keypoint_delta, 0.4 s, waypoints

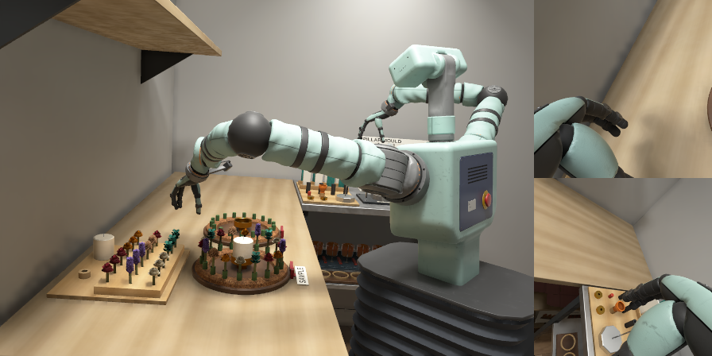R 405 144 1624, 0 100 0, -72 0 70, 81, tips 13 -10 103, 18 89 104, 3 90 105. L -204 340 1195, 6 100 7, 83 -1 -56, 66, tips 13 0 105, 20 -79 106, 6 -79 105. Base. Camera 454, 1 20 98, 100 -7 0

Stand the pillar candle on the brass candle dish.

R500500500499500500499500500 L395500415502502503477501476t500501500i500500500m500500500 B500500500
